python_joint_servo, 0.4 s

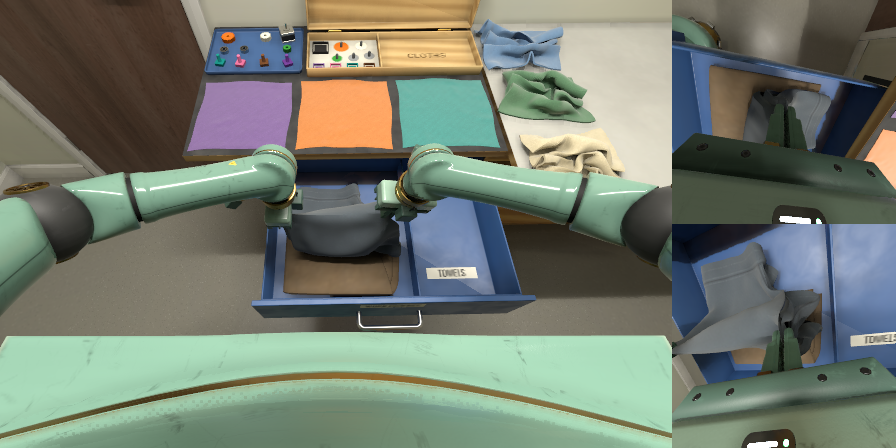R joints 54 31 -87 86 71 -65 -103, 452 -116 813, 17 21 -96, 4 -98 -21, 4. L joints 53 23 -86 83 68 -86 2, 448 114 811, 17 5 -98, 98 -1 17, 4. Torso joints 423. Base. Head 0 63. Camera 103 0 1440, 46 0 -89, 0 -100 0
right.servo_j([0.938, 0.541, -1.521, 1.496, 1.231, -1.128, -1.789])
right.gripper.move(0.004)
left.servo_j([0.928, 0.404, -1.507, 1.447, 1.189, -1.499, 0.031])
left.gripper.move(0.004)
torso.move(0.423)
base.move(0.000, 0.000, 0.000)
head.move(-0.001, 1.098)

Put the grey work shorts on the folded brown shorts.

right.servo_j([0.920, 0.550, -1.538, 1.546, 1.206, -1.164, -1.717])
left.servo_j([0.904, 0.427, -1.518, 1.502, 1.186, -1.518, 0.075])
left.gripper.move(0.005)
head.move(0.000, 1.096)
